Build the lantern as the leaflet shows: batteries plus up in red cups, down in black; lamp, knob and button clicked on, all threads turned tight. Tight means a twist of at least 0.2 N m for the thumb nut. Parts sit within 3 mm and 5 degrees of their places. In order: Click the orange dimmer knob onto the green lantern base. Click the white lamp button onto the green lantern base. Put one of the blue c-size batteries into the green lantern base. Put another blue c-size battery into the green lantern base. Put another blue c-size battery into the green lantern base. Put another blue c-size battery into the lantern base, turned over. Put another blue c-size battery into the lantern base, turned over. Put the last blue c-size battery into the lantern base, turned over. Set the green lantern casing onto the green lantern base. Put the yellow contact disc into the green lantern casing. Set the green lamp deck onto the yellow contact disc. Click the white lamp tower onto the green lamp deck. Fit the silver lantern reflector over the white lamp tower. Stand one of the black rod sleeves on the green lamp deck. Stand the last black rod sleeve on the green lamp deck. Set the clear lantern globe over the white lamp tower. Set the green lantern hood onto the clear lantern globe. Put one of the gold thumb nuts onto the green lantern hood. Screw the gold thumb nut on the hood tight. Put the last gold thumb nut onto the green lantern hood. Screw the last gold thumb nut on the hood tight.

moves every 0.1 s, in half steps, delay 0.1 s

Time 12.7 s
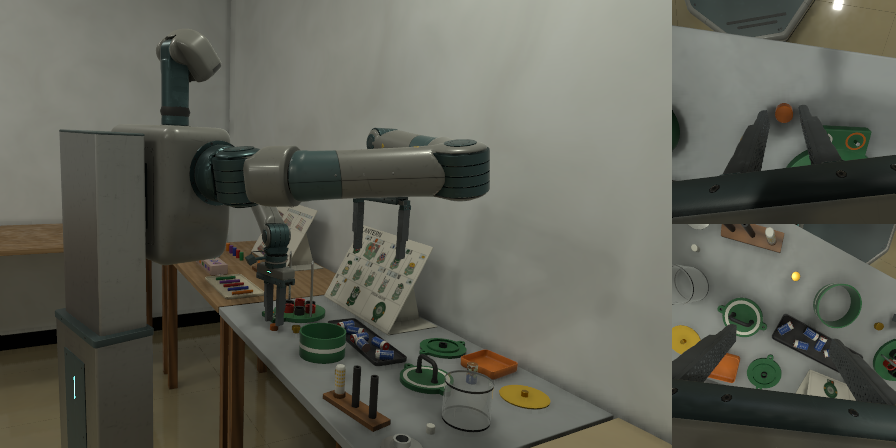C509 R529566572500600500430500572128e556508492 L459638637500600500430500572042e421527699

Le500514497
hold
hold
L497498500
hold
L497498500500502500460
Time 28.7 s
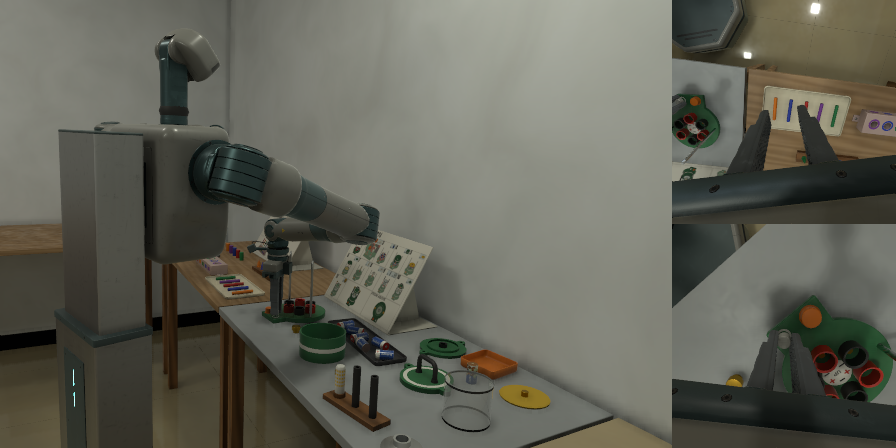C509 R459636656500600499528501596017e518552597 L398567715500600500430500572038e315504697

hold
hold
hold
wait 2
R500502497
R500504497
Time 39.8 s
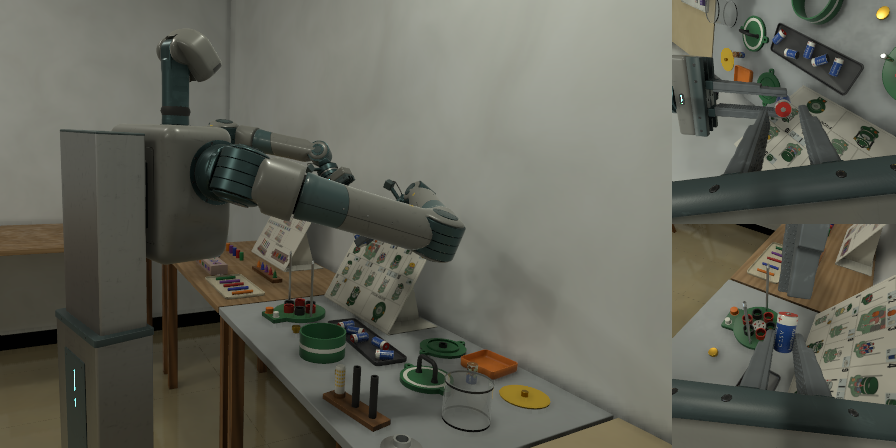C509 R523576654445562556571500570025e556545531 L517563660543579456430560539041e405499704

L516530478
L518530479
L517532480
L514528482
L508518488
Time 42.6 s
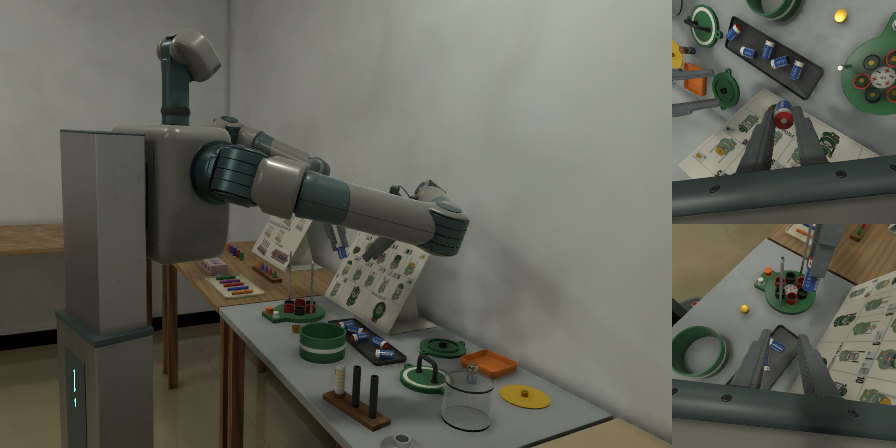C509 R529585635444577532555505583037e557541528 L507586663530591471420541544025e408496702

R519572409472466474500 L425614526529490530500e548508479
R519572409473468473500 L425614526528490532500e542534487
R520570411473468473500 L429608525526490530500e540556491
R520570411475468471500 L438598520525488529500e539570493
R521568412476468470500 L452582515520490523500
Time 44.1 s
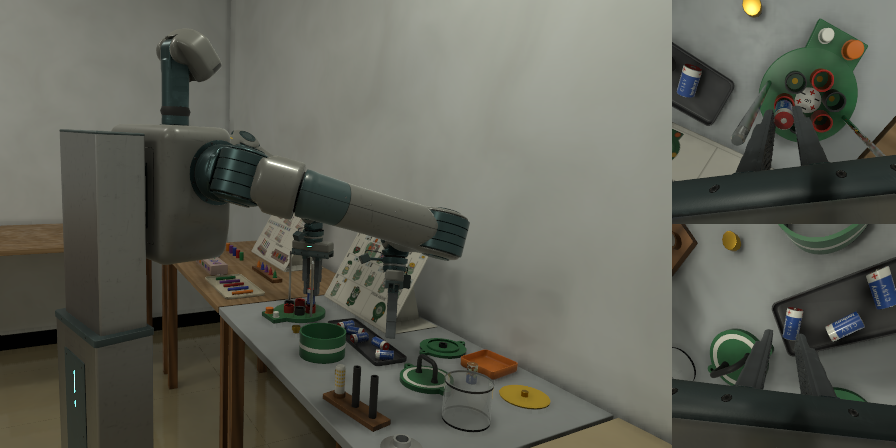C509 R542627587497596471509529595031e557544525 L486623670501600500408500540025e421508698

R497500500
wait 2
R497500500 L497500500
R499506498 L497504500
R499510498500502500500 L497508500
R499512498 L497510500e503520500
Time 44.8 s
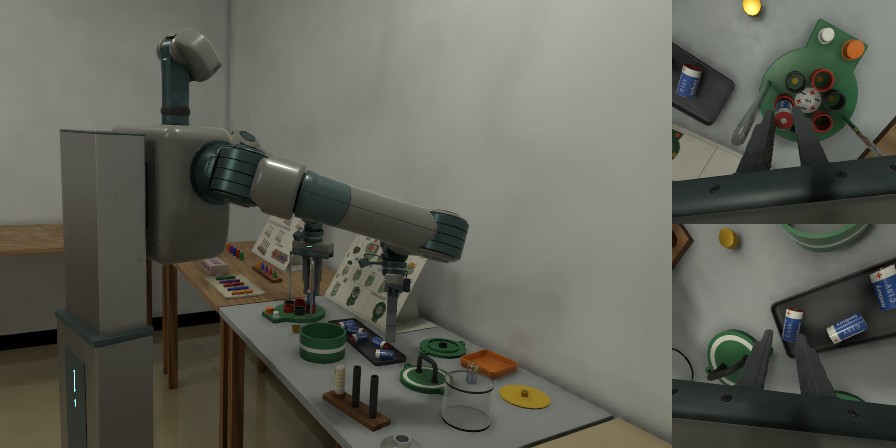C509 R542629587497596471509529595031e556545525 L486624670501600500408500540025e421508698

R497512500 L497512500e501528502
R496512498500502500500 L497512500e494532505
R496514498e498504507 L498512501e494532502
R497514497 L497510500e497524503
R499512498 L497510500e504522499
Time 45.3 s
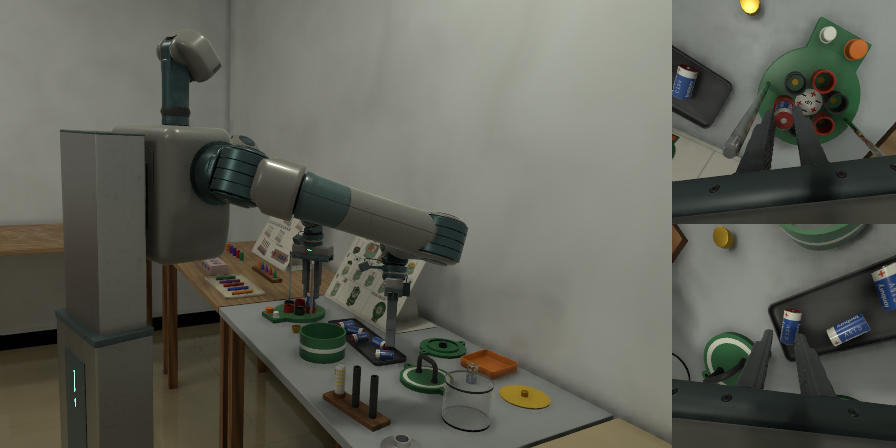C509 R542632587497596471511529595031e556546525 L486627670500600500408500540025e420513699

R499512498 L497510500
R497512500 L499510498
R497514500 L499512498
R497514500 L499512498
R497512500 L497512500
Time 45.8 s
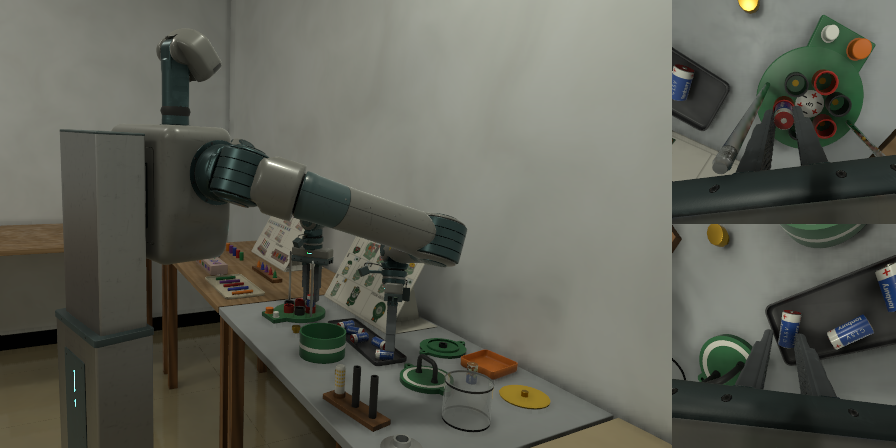C509 R542635587496596471511529595031e556547525 L486629670500600500408500540025e420515699

R497512500 L497508500
R497512500
R499512498
R499514498
R499510498
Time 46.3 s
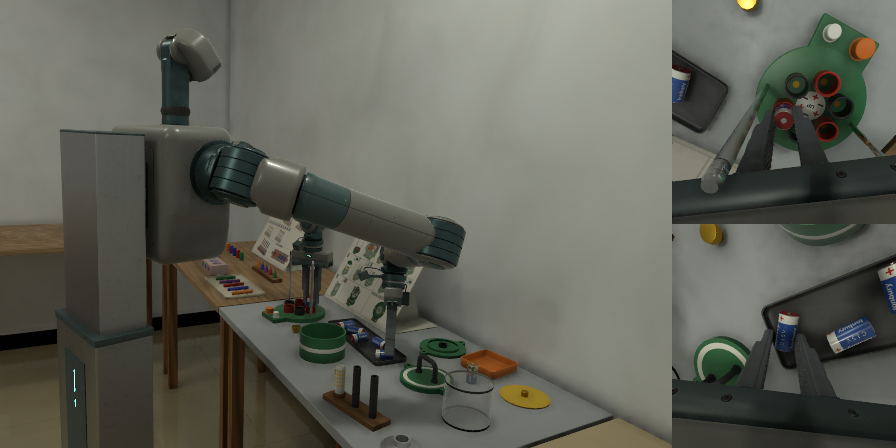C509 R542638587496596471511529595031e555548526 L486631670501600500408500540025e420517699

R497506500
hold
hold
R497498500500500500469 L497500500501500502510
L497500500501500502507
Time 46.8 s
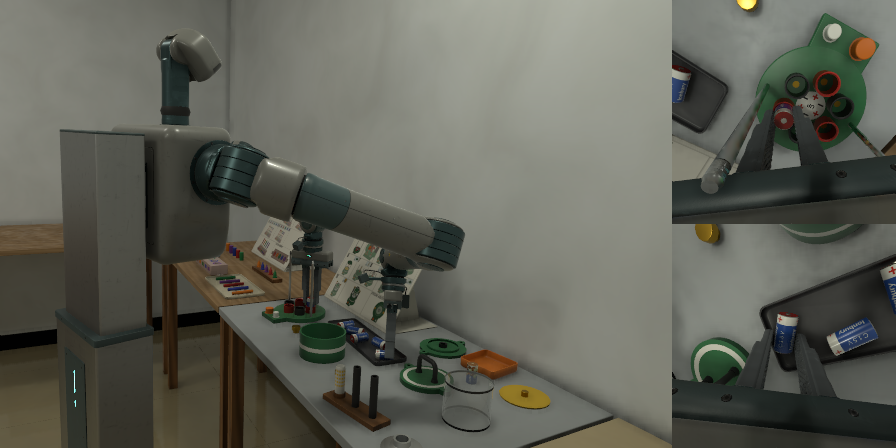C509 R542640587497596471511529595030e555549526 L486631670501600500408500540025e420517699

hold
hold
hold
hold
R499496498 L499494498
R498478501 L499474498
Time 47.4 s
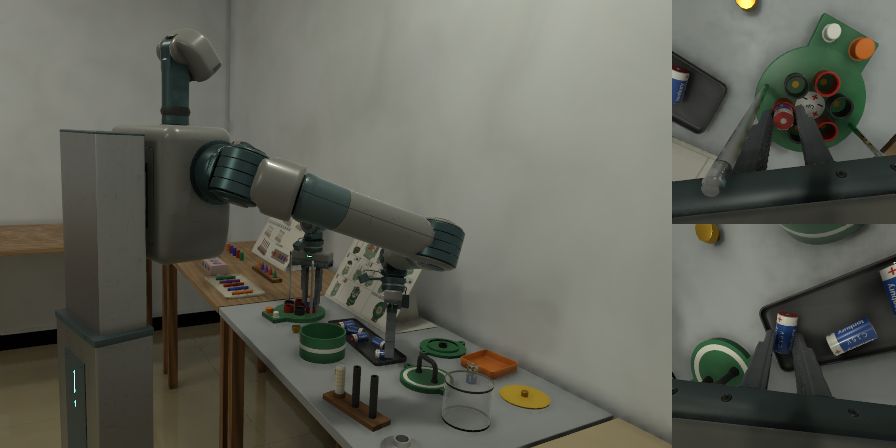C509 R542640587496596471511529595025e555549526 L486631670500600501408499540032e421517699

R497456505501502502500 L499450498500500497508
R488436526506510510500 L504430499500504494500
R480428547510518520500 L510418496499510490500e477452510
R473422569515524529500 L524410495497518481500e474450510
R468420584518526532500 L539402493495526473500
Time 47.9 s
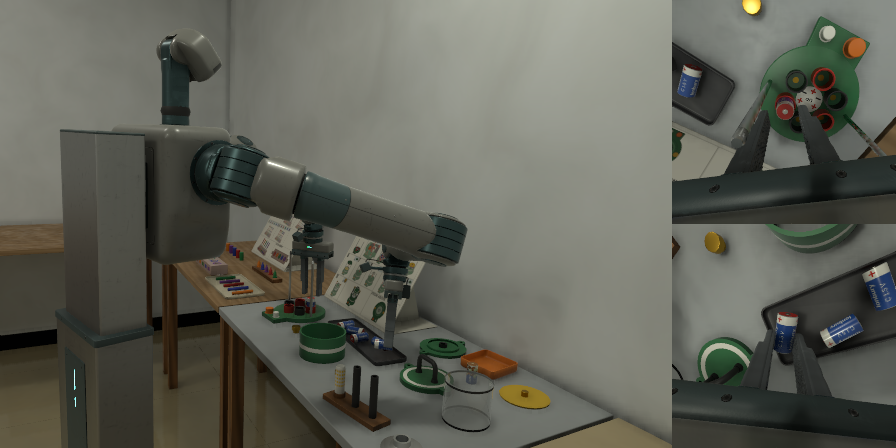C509 R541632590491596474514527595025e556546525 L487622670502600501409502542040e418511700

R466418591521528533500 L549394489494532468500
R465416597522530531500 L555388487492536467500
R467414596524530530500 L555386484489536467500e457472514
R468414597525530529500 L555384484487536467500e457480514
R468414597525530529500 L554384482485536468500e461488513
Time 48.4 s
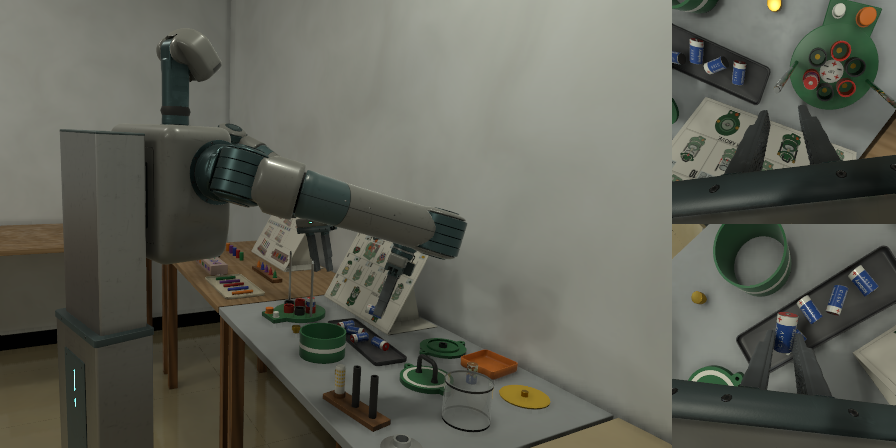C509 R535615608466594491527519594025e556543529 L497601668522597494423522559040e409502703

R470414599525532529500 L554384482484538469500e464500513
R471414597527532527500 L554384482482538470500e471512512
R473412596527532527500 L551384482481538472500e480518510
R473412596527532524500 L549386481478538472500e492524507
R474412598528534523500 L545396479478536474500e501532504
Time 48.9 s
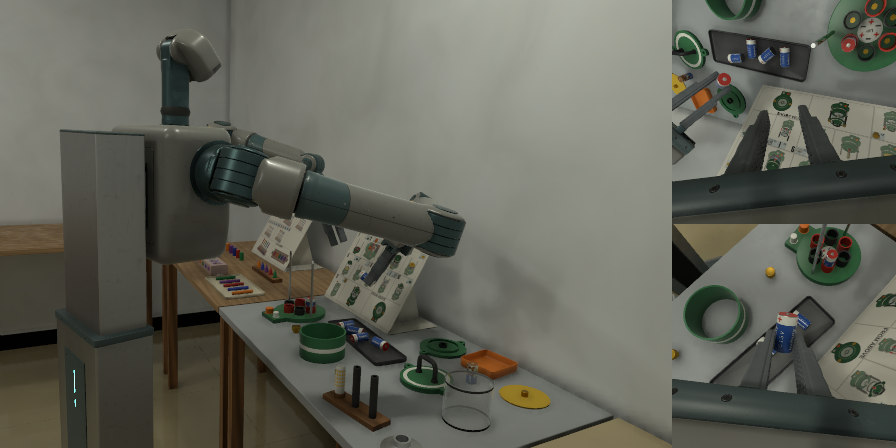C509 R529598629449584517545510589025e556543532 L508577664538589475448544573040e402501706

R474412598528534523500 L540428478482530479500
R476416593530534522500 L533462477487522485500
R481426581530532522500 L521488482
R484440564528532520500 L511496488
R490460540520522514500 L503498495
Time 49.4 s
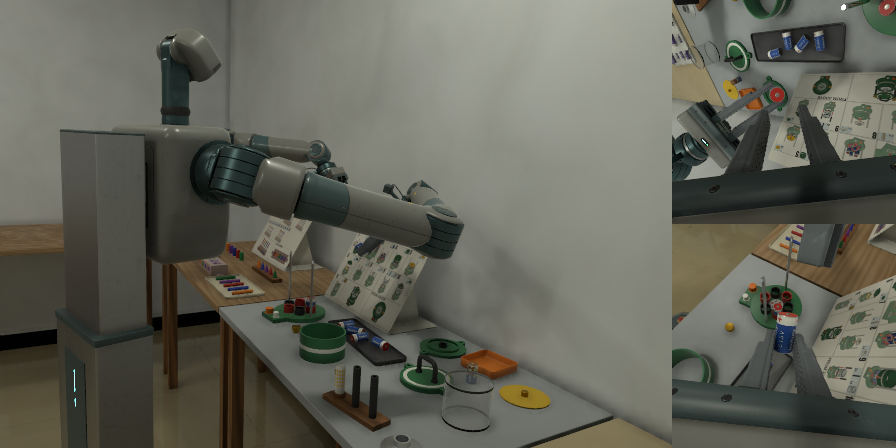C509 R524581648444570545564502577025e555544534 L516564660543579457469558575040e404506706

R495478518512514508500
hold
hold
R497498500
hold
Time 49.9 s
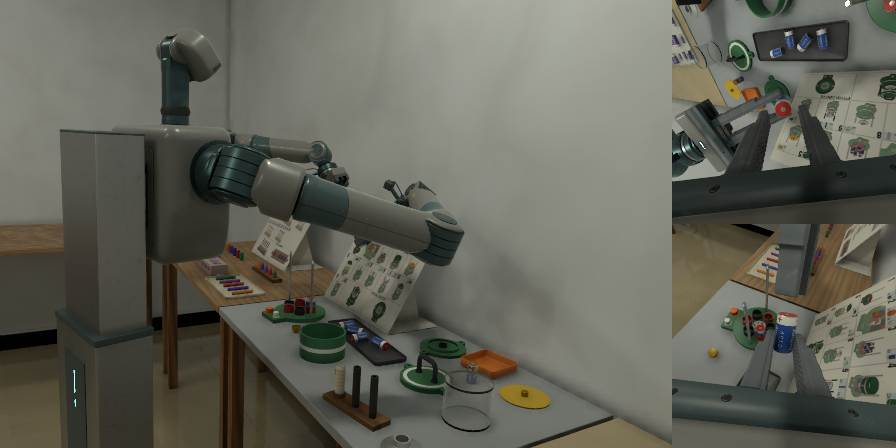C509 R523576654445561557572500570025e555547531 L517564660543579456470558575040e404506706

L500504494
L507516486
L511526479
L517532477
L517530480
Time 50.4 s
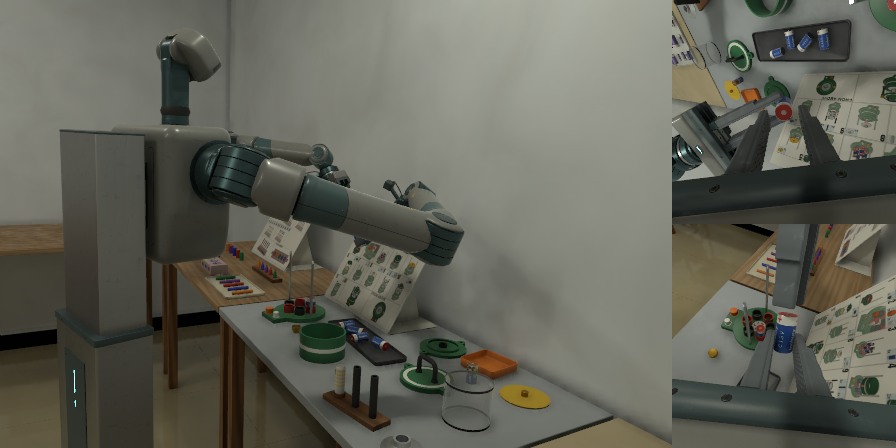C509 R523576654445561556571500570025e555547531 L519566658543579456470558575040e406508705

L515530481
L510522484
L505514490
hold
hold
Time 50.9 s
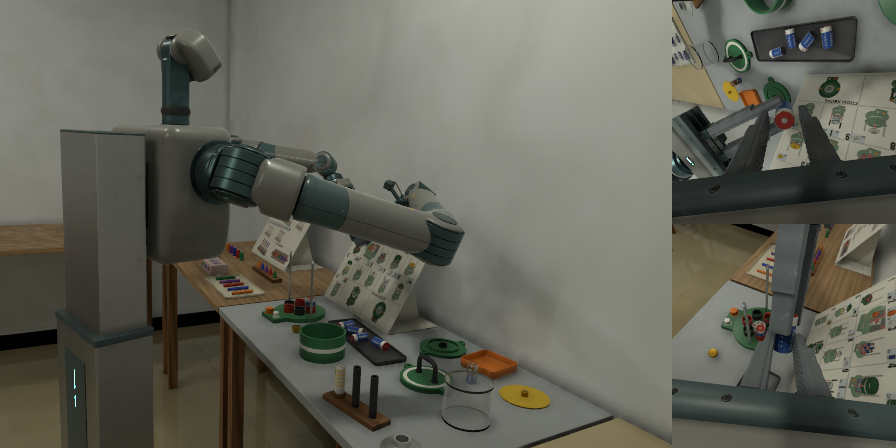C509 R523576654445561556571500570025e555547531 L522572655543579456470558575040e409511704

hold
L497498497500500500460
hold
hold
hold
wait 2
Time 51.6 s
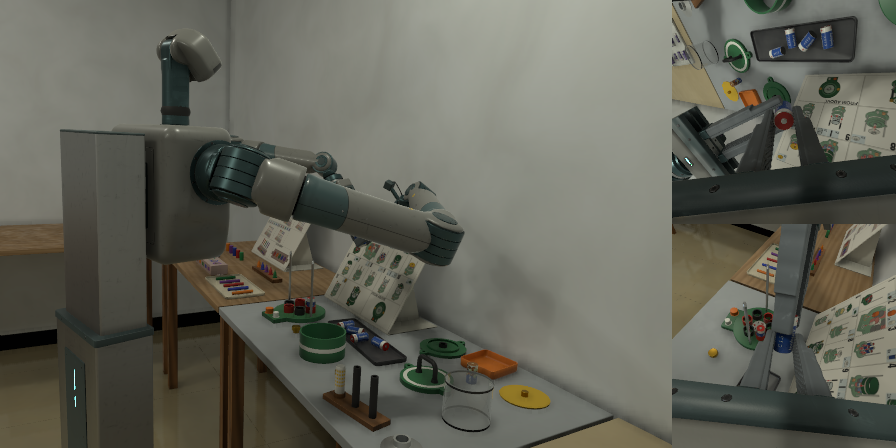C509 R523576654445561556571500570025e555547531 L522572655543579456470558575025e410511704

R497498500500500500512
hold
L497498500
hold
R503492492500498500503 L492488507
R514484480499498498500 L483472515e490488504
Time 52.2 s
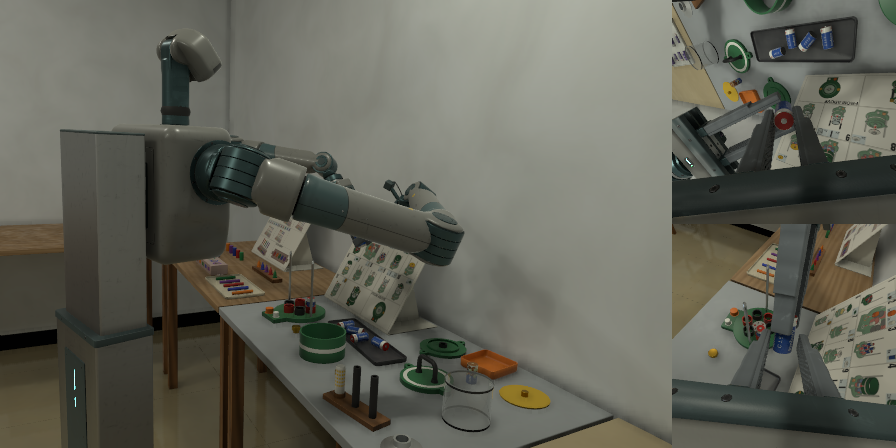C509 R523576654445561556571500570037e555547531 L522572655543579456470558575025e410511704

R517488471495490494500 L467472526504502502500e480482507
R509508471489478488500 L448490535509508508500e475482508
R496532477486466481500 L429524544518514514500e475490508
R485550483483460478500 L414554554523518520500e480496507
R482556486485458476500 L407574558527522522500e480502507
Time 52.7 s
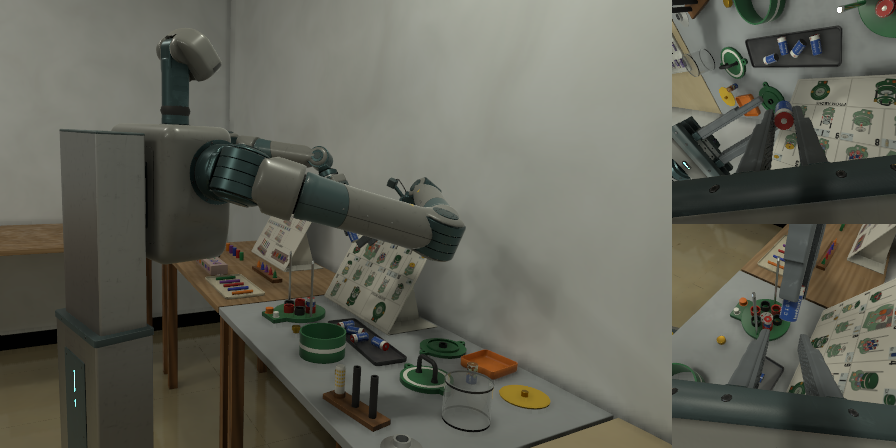C509 R525577649443566548564500577040e556544533 L515570660539582458471554579025e405507706

R482558486485458476500 L404584558530524522500e481500506
R484558485486458475500 L406590553530524522500
R484558485486458472500 L410594552531524520500
R485560486488458471500 L419598550530524519500
R487560488491458471500 L425604548531524518500
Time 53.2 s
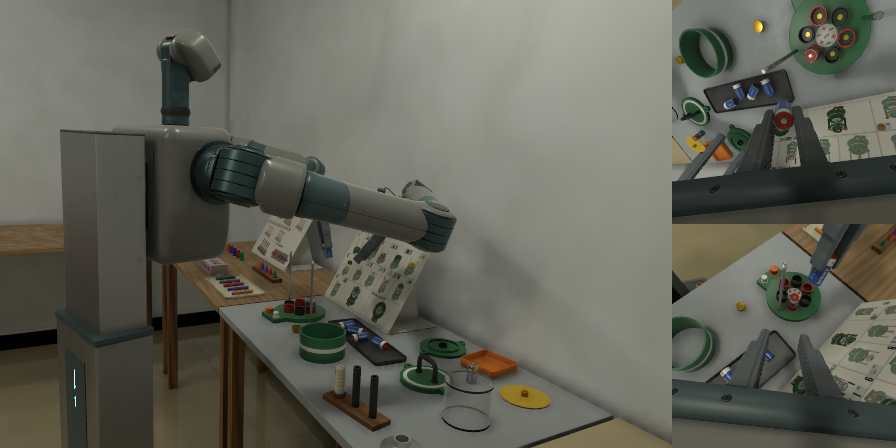C509 R522589646445580523538500593040e553543546 L496587672520594471478533592025e400508707

R487560488493458471500e484492554 L430608545531524518500e511522498
R489560488495458470500 L432610544532526515500e516524497
R489558488496458471500 L438606538532526515500e522522494
R491558489498458470500 L447596533529526512500
R491558489499458472500 L463580525524520509500
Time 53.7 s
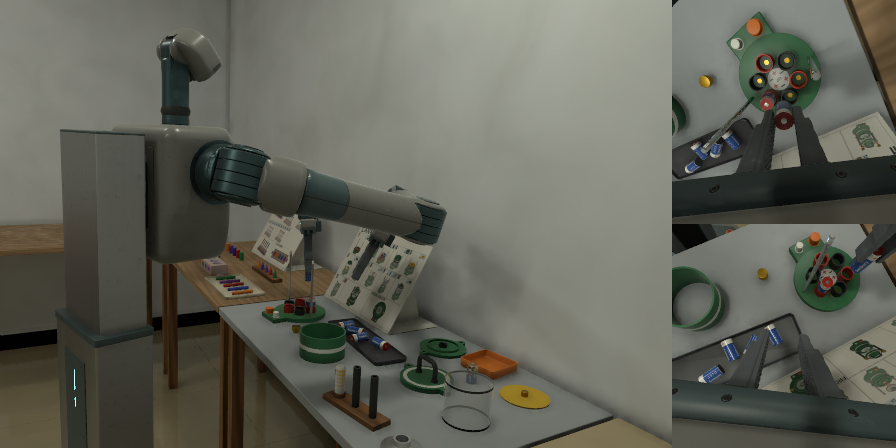C509 R520602644458591504509500600040e550541556 L481610681505599490493510599025e401512707

R491558492501458470500 L478564514514512507500
R491556492503458470500 L488544505
R489556494506458471500 L494526500
R492554494507460472500
R492552494509460474500 L499500498502500499500
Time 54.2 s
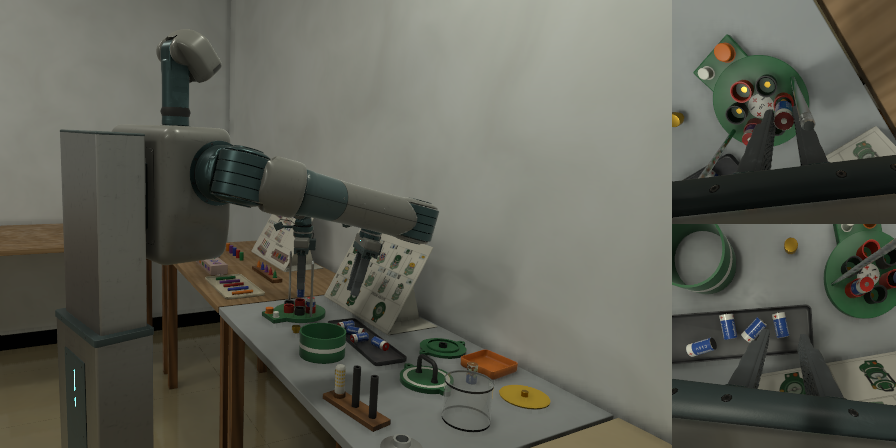C509 R518614643478597495478500598040e548543562 L476623685500600500501500600025e403517707

R495548497510460472500
R496544498512458474500
R497542500510466478500
R497544500
R497540497
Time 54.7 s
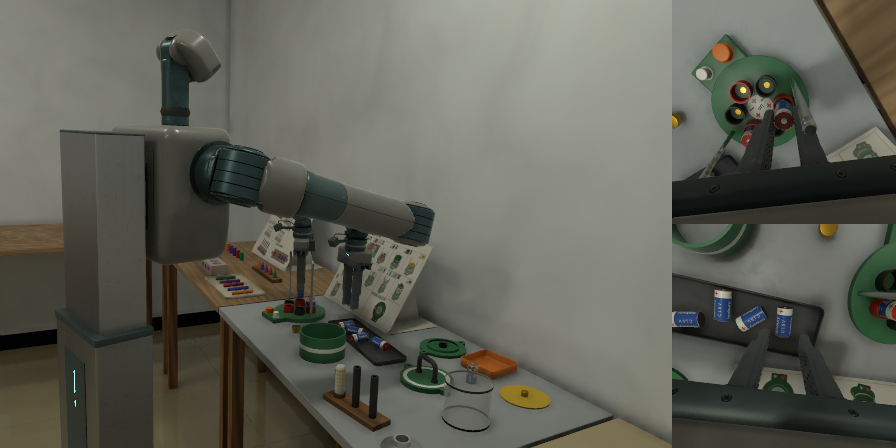C509 R517625643498600499451500587040e546545564 L476624685500600500502500600025e403518707

R497526497502498499500
hold
R499500498
hold
hold
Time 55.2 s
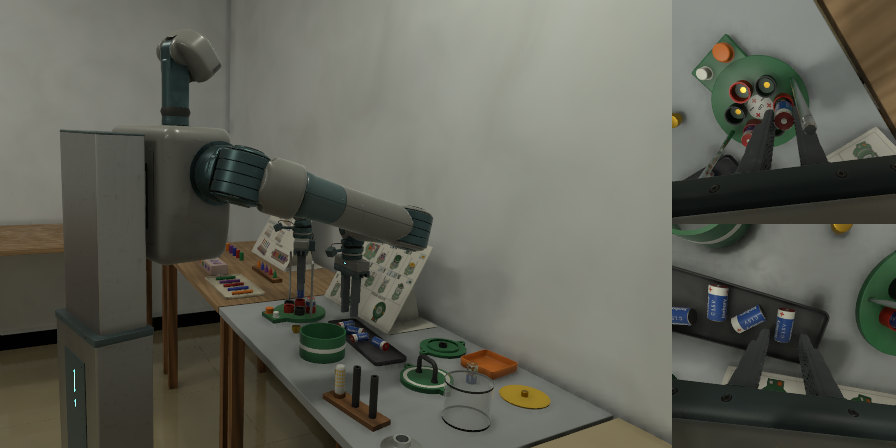C509 R517630643500600500448500585040e545548564 L476624685500600500501500600025e403518707

hold
hold
R502498499 L502498496
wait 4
R500500497 L497500497
R500506497 L496504498
R500510497 L496508498
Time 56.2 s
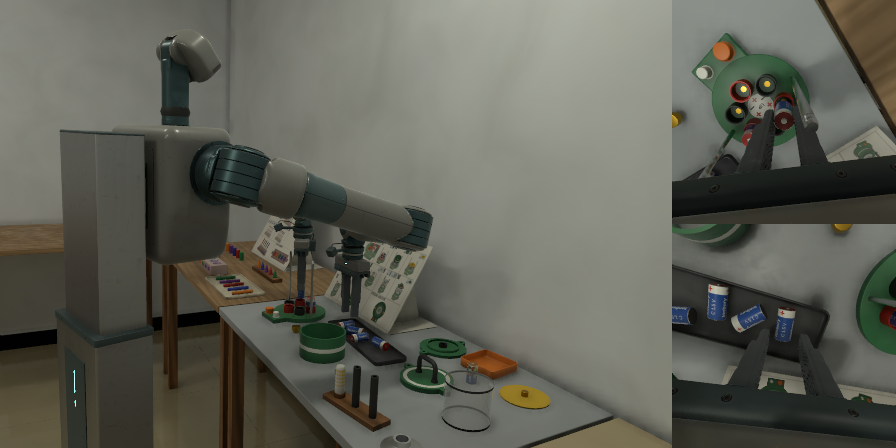C509 R517630643500600500448500586040e546548564 L477624685500600500501500600025e404518706

R499514498 L496510498
R499512498 L496510498
R499514498 L499510498
R499512498 L499510498
R499514498 L500510497
